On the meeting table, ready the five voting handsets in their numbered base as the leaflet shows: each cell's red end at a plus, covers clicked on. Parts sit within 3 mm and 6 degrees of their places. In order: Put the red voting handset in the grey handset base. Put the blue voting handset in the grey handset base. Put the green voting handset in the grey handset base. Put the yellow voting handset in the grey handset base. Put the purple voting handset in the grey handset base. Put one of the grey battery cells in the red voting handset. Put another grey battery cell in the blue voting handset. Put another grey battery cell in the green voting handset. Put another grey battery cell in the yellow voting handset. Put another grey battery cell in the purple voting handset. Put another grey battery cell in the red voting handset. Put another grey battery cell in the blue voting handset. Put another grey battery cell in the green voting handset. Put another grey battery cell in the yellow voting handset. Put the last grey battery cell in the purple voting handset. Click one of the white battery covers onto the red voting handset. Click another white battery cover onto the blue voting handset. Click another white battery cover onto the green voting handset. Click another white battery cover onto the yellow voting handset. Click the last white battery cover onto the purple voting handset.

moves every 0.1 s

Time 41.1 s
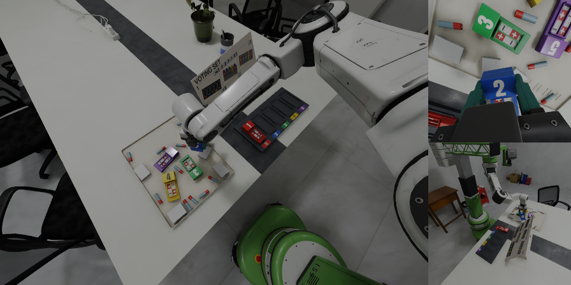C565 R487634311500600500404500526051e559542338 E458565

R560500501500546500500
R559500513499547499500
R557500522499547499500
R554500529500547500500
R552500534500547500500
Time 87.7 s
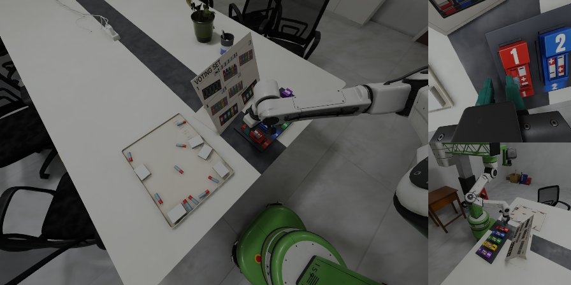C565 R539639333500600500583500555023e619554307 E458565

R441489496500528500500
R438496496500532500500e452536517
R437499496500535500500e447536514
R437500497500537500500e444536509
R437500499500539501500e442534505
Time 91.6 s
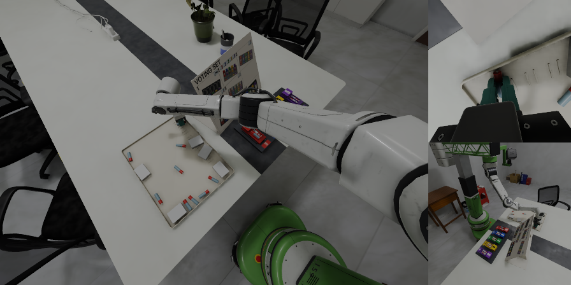C565 R458657355500600500544500410012e531579316 E458565

R502475498500499500500e512496508
R510462491500493500500e525496511
R520457481500486500500e536500509
R532465470500480500500e546507503
R542480461499475499500e551513495
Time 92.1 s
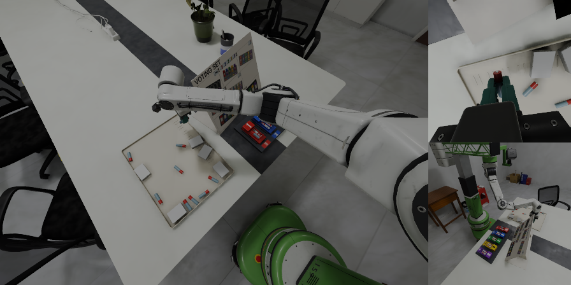C565 R468639345499600501563502423012e547579319 E458565

R550492460499472499500e555514490
R554497465499470499500e557509489
R559500475499469499500e560500490
R563501486499467499500e562490492
R565501496499466499500e563481494
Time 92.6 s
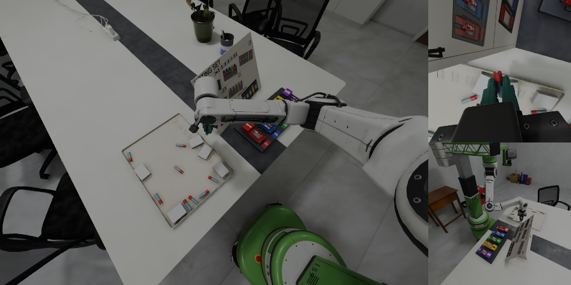C565 R498637332499600501595501469012e579581314 E458565

R566501502499466499500e561474495
R566500508499466499500e559468494
R565500512500467499500e555464492
R564500515500468499500
R563500517499469499500
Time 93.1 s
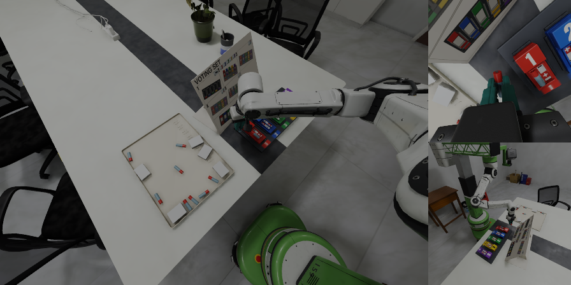C565 R532637337500600500596500529012e609565309 E458565

R563500518499471500500
R563501518500473500500
R561505517500476500500e530468484
R555509516500481500500e522474487
R539513511500488500500
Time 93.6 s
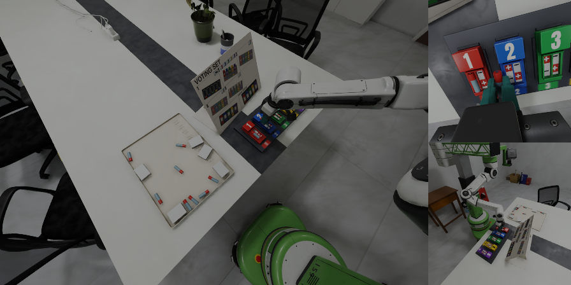C565 R561640346500600499576501564012e627547301 E458565

R521515506
R508510502501499499500
hold
hold
R499500500
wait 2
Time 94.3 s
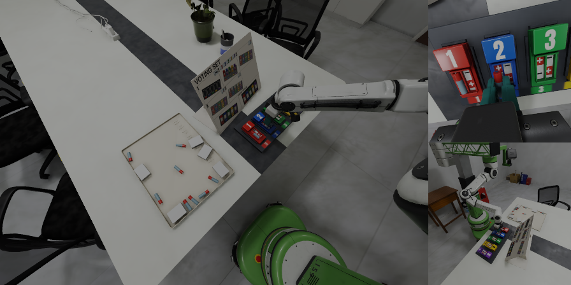C565 R567644347500600500573500568012e628548300 E458565

R500504500
R500509500
R500511500
R500510500
R500509500
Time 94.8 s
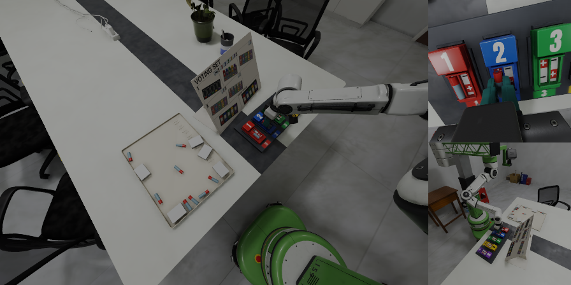C565 R567648347500600500573500568012e627551300 E458565

R500507500
hold
hold
hold
R500500500499500500512
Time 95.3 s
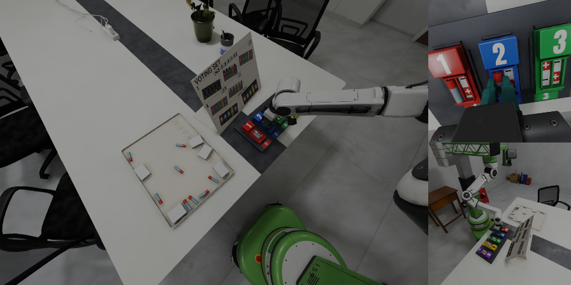C565 R567650347500600500573500568012e626552299 E458565

hold
hold
hold
hold
hold
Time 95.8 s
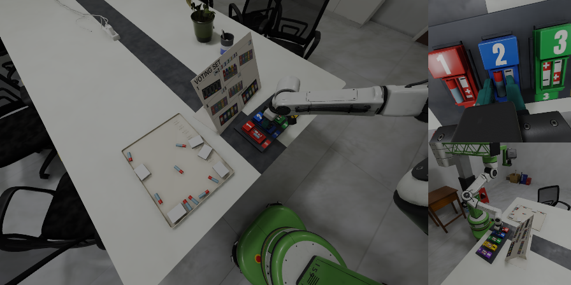C565 R567650347500600499573500568024e626552300 E458565

hold
hold
R499488498
R495477494
R483472483501498500500
R469474470500496500500
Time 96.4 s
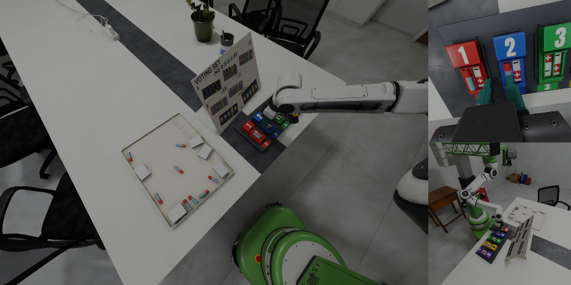C565 R563642344500600500573500569024e628548299 E458565

R459482460500495500500e495502506
R455491455500494500500e488512509
R454497454500494500500e483519511
R454500454500493500500
R454501454499493500500
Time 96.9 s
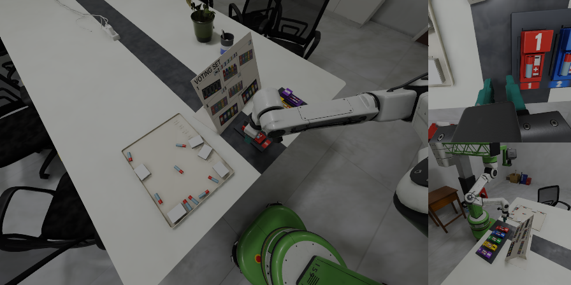C565 R538637318500600500564500577024e621555304 E458565

R454500454499493500500
R454500454500492500500
R453500453500492501500
R453501454500493501500
R455505455500494500500
